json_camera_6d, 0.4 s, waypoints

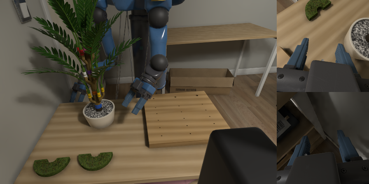R -409 66 1085, -32 94 -6, -84 -26 48, 60. L -34 65 700, -54 84 -2, -63 -39 67, 60. Base. Camera 1264, -6 -84 -55
{"right": {"position": [-0.409, 0.066, 1.085], "rotation": [-0.436, -0.208, -0.875, -0.839, -0.257, 0.479], "gripper": 0.060}, "left": {"position": [-0.034, 0.065, 0.700], "rotation": [-0.555, -0.376, -0.742, -0.629, -0.393, 0.670], "gripper": 0.060}, "base": [0.000, 0.000, 0.000]}

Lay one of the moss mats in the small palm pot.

{"right": {"position": [-0.409, 0.066, 1.085], "rotation": [-0.436, -0.208, -0.875, -0.839, -0.257, 0.479], "gripper": 0.060}, "left": {"position": [-0.065, 0.075, 0.713], "rotation": [-0.374, -0.437, -0.818, -0.804, -0.287, 0.521], "gripper": 0.060}, "base": [0.000, 0.000, 0.000]}
